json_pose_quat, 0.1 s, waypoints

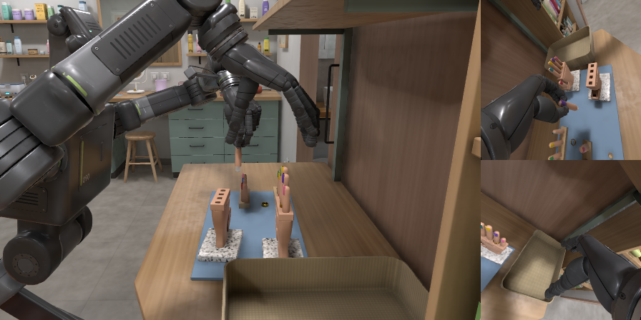R 534 -296 343, 1 -1 -100, 100 -1 1, 96, tips 15 -12 123, 21 106 124, 4 106 125, -13 107 122, -28 104 102. L 470 65 241, 1 0 -100, -53 84 0, 8, tips 16 -35 125, 24 -58 125, 6 -56 125, -10 -43 57, -22 -41 52. Camera 513 -839 475, -4 95 -30, 100 4 -1
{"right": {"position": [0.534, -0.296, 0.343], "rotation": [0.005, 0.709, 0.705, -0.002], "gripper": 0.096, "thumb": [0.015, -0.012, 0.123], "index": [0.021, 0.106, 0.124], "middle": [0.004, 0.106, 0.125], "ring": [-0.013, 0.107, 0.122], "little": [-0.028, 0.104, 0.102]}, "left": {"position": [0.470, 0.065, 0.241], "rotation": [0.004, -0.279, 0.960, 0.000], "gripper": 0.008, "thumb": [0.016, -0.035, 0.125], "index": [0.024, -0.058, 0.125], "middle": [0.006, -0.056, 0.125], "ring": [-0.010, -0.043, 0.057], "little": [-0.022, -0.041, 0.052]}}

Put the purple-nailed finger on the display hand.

{"right": {"rotation": [0.005, 0.709, 0.705, -0.001]}, "left": {"position": [0.435, -0.061, 0.235], "rotation": [0.001, -0.027, 1.000, -0.002], "gripper": 0.000, "thumb": [0.016, -0.043, 0.122], "index": [0.023, -0.055, 0.124], "middle": [0.005, -0.051, 0.123], "ring": [-0.011, -0.043, 0.057], "little": [-0.021, -0.041, 0.052]}}
